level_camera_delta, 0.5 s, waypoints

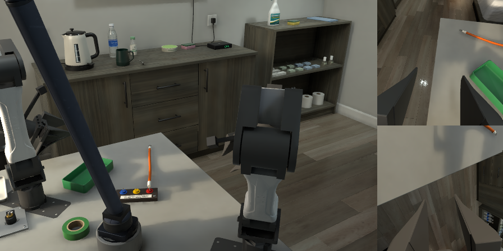R 105 476 799, -27 82 50, -41 -57 72, 48. L -401 477 1020, 72 54 43, 45 10 -89, 75. Camera 584, 0 42 91, 100 1 0

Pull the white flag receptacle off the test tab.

R412512505511454454500
